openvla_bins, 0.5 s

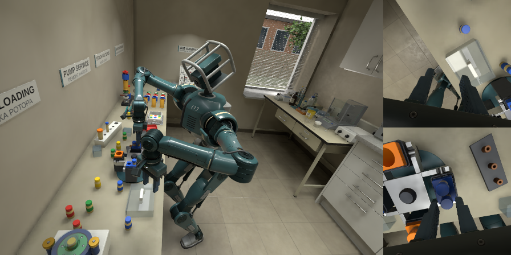R -302 70 1044, -14 87 47, -12 -49 86, 28. L -157 221 702, -14 87 48, -79 -39 48, 44. Base. Camera 762, 14 -87 -48

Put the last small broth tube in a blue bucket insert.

66 82 160 128 130 129 84 128 128 128 128 128 128 102 128 128 128
